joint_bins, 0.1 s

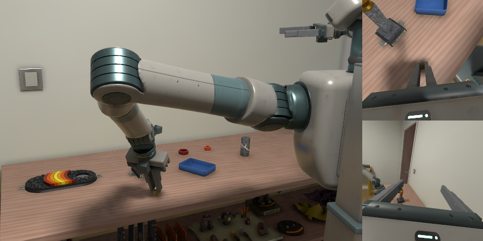R joints 83 40 -42 116 -81 45 1, 557 -9 543, 26 96 -7, 96 -26 8, 128. L joints 55 119 -91 134 -92 28 -17, 299 521 27, 41 -22 -89, -46 -89 0, 14. Torso joints 637. Base. Camera -807 608 552, 96 -15 -25, -15 -99 2

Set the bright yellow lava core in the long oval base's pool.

128 128 128 128 128 128 128 255 128 130 131 129 132 130 126 18 128 128 128 128
